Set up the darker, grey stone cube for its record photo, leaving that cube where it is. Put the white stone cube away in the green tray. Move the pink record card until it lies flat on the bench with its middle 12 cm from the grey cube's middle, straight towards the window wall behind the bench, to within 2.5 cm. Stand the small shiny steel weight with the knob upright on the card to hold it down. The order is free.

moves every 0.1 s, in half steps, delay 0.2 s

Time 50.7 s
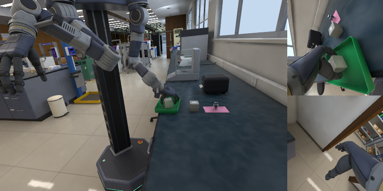C521 R419524351500600500509500400096t515488623i521606624m504606625r487607622l472604602e460517416 L534601462499590544400501497064t515493624i524413626m507414625r490460566l478461559e479538511

L498416501
L498406501m500495500
L500404503
L500410503501500502500
L500428503
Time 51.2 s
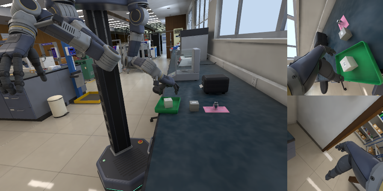C521 R419524351500600500509500400096t515488623i521606624m504606625r487607622l472604602e460517416 L534578462499590543400501497088t515505624i524401626m507402626r490460566l478461559e477537512

L498448501
L498472501
hold
hold
hold
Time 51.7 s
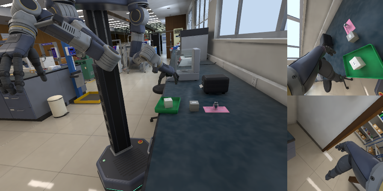C521 R419524351500600500509500400096t515488623i521606624m504606625r487607622l472604602e460517416 L534567462499590544400500497088t515505624i524401626m507401626r490460566l478461559e481538511

hold
hold
hold
hold
hold
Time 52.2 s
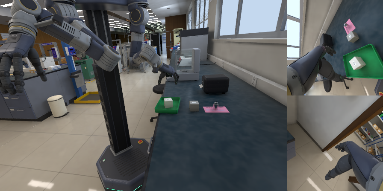C521 R419524351500600500509500400096t515488623i521606624m504606625r487607622l472604602e460517416 L534567462499590544400500497088t515505624i524401626m507401626r490460566l478461559e481538511

hold
hold
hold
hold
hold
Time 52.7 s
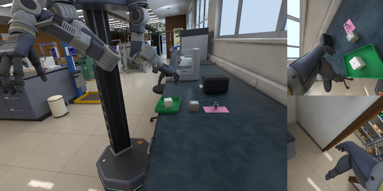C521 R419524351500600500509500400096t515488623i521606624m504606625r487607622l472604602e460517416 L534567462499590544400500497088t515505624i524401626m507401626r490460566l478461559e481538511

done
